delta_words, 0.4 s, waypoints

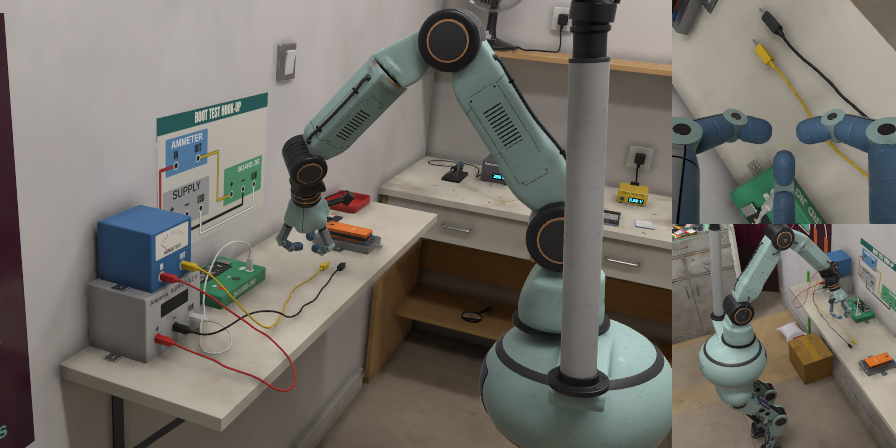R -18 554 1453, 6 87 49, -12 50 -86, 22, tips 0 -19 133, 17 10 133, -17 10 133. Base. Camera 644, 2 33 95, 100 -7 0

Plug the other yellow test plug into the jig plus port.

R right 24 down 36 away 58 tipnear 1 cw 15 open 1t500500500i500500500m499501500 B500500500
